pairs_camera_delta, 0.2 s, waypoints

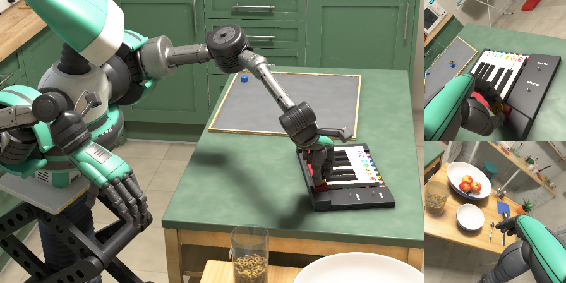R -176 122 1298, 5 89 46, 89 17 -42, 96, tips 15 -12 123, 21 106 124, 4 106 125, -13 107 122, -28 104 102. L 256 84 1661, 5 89 46, -50 42 -76, 16, tips 15 -32 123, 24 -61 125, 6 -64 124, -10 -40 63, -21 -40 57. Base. Camera 915, -4 -89 -46

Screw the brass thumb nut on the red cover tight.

R: position x=+0 y=+0 z=+0 thumb thumb_x=+0 thumb_y=+0 thumb_z=+0 | L: position x=-1 y=+0 z=+1 rotation rx=+0.1 ry=+7.4 rz=+3.8 grip=-15 thumb thumb_x=+3 thumb_y=-29 thumb_z=-12 index index_x=-3 index_y=+15 index_z=-6 middle middle_x=-1 middle_y=+16 middle_z=-7 ring ring_x=+0 ring_y=+0 ring_z=-2 little little_x=+0 little_y=+0 little_z=-2 | base forward=+0 left=+0 turn_left=+0.0
